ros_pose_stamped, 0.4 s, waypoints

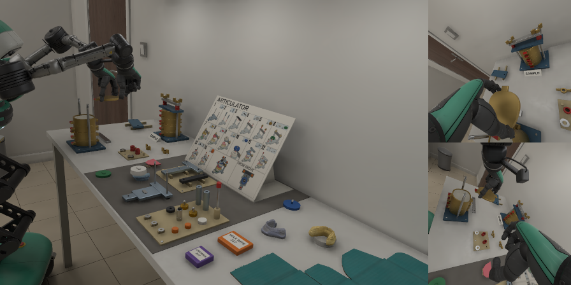R 606 -180 263, -1 1 -100, 20 98 1, 26, tips 17 18 107, 16 76 107, 6 44 74, -10 40 66, -22 39 59. L 529 64 224, -2 1 -100, -44 -90 0, 87, tips 15 4 125, 24 -96 126, 6 -101 125, -10 -42 56, -22 -42 51. Base. Camera 650 -1449 513, 22 93 -31, 98 -21 6
right_pose: {position: {x: 0.6058, y: -0.1798, z: 0.2627}, orientation: {x: -0.099, y: -0.995, z: -0.006, w: 0.005}}
right_gripper: {position: 0.0263}
right_thumb: {thumb_x: 0.0167, thumb_y: 0.0184, thumb_z: 0.1066}
right_index: {index_x: 0.0162, index_y: 0.0758, index_z: 0.1075}
right_middle: {middle_x: 0.0063, middle_y: 0.0437, middle_z: 0.0741}
right_ring: {ring_x: -0.0098, ring_y: 0.0402, ring_z: 0.0659}
right_little: {little_x: -0.0216, little_y: 0.0395, little_z: 0.0594}
left_pose: {position: {x: 0.5287, y: 0.0640, z: 0.2240}, orientation: {x: -0.974, y: 0.227, z: 0.009, w: 0.004}}
left_gripper: {position: 0.0875}
left_thumb: {thumb_x: 0.0154, thumb_y: 0.0043, thumb_z: 0.1245}
left_index: {index_x: 0.0242, index_y: -0.0955, index_z: 0.1256}
left_middle: {middle_x: 0.0056, middle_y: -0.1009, middle_z: 0.1253}
left_ring: {ring_x: -0.0099, ring_y: -0.0422, ring_z: 0.0561}
left_little: {little_x: -0.0218, little_y: -0.0418, little_z: 0.0510}
base: {forward: 0.0000, left: 0.0000, turn_left: 0.000}

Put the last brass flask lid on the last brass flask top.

right_pose: {position: {x: 0.6054, y: -0.1792, z: 0.2632}, orientation: {x: -0.099, y: -0.995, z: -0.005, w: 0.005}}
right_gripper: {position: 0.0269}
right_thumb: {thumb_x: 0.0167, thumb_y: 0.0191, thumb_z: 0.1066}
right_index: {index_x: 0.0164, index_y: 0.0756, index_z: 0.1075}
right_middle: {middle_x: 0.0063, middle_y: 0.0437, middle_z: 0.0742}
right_little: {little_x: -0.0212, little_y: 0.0394, little_z: 0.0588}
left_pose: {position: {x: 0.4443, y: 0.0582, z: 0.2230}, orientation: {x: -0.976, y: 0.219, z: 0.010, w: 0.005}}
left_gripper: {position: 0.0728}
left_thumb: {thumb_x: 0.0160, thumb_y: -0.0260, thumb_z: 0.1252}
left_index: {index_x: 0.0229, index_y: -0.0813, index_z: 0.1266}
left_middle: {middle_x: 0.0059, middle_y: -0.0847, middle_z: 0.1247}
left_ring: {ring_x: -0.0095, ring_y: -0.0410, ring_z: 0.0571}
left_little: {little_x: -0.0214, little_y: -0.0418, little_z: 0.0508}
